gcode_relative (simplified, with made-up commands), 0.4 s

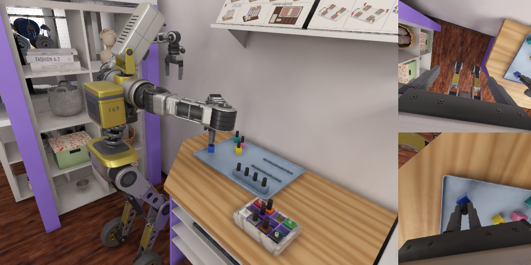R 324 -295 92, 0 0 -100, 94 35 0, 16. L 391 101 335, 0 0 -100, 0 -100 0, 110. Base. Camera -453 -981 628, 64 64 -43, 72 -69 5

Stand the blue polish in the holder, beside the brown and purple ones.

T1 G91 G1 X-20.4 Y-53.3 Z58.6 A0.0 B-0.3 C5.1 S0.0
